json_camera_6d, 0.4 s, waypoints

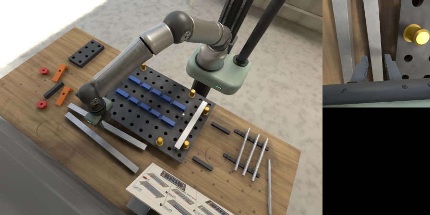R -252 64 806, -7 49 87, 48 -75 46, 32. Base. Camera 807, 7 -49 -87
{"arm": {"position": [-0.252, 0.064, 0.806], "rotation": [-0.877, -0.446, 0.180, 0.475, -0.750, 0.461], "gripper": 0.032}, "base": [0.000, 0.000, 0.000]}

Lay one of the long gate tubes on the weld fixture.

{"arm": {"position": [-0.254, 0.084, 0.839], "rotation": [-0.877, -0.444, 0.182, 0.475, -0.746, 0.468], "gripper": 0.032}, "base": [0.000, 0.000, 0.000]}
